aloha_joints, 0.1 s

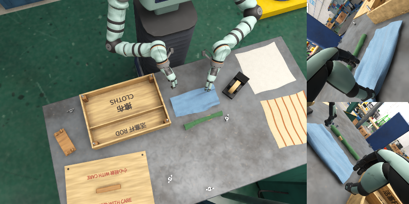R joints 17 24 -30 125 36 -99 63, 430 -114 962, 17 4 -98, 96 20 18, 30, tips 13 18 104, 18 61 105, 3 60 105. L joints 42 41 -54 107 48 -68 57, 482 79 932, 11 -5 -99, -85 52 -12, 65, tips 13 -1 104, 18 -78 105, 3 -78 105. Torso joints 338. Base. Camera 849 -361 2091, -29 10 -95, 31 95 1
[0.739, 0.712, -0.938, 1.865, 0.845, -1.190, 0.993, 0.80, 0.013, -0.001, 0.104, 0.018, -0.078, 0.105, 0.003, -0.078, 0.105, 0.305, 0.417, -0.525, 2.181, 0.627, -1.719, 1.100, 0.37, 0.013, 0.018, 0.104, 0.018, 0.061, 0.105, 0.003, 0.060, 0.105, 0.338, 0.000, 0.000, 0.000]

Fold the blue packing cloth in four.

[0.808, 0.745, -0.997, 1.802, 0.957, -1.043, 0.797, 0.80, 0.013, -0.001, 0.104, 0.017, -0.078, 0.105, 0.003, -0.078, 0.105, 0.292, 0.455, -0.506, 2.226, 0.685, -1.716, 1.069, 0.38, 0.013, 0.018, 0.104, 0.018, 0.061, 0.105, 0.003, 0.061, 0.105, 0.337, 0.000, 0.000, -0.001]
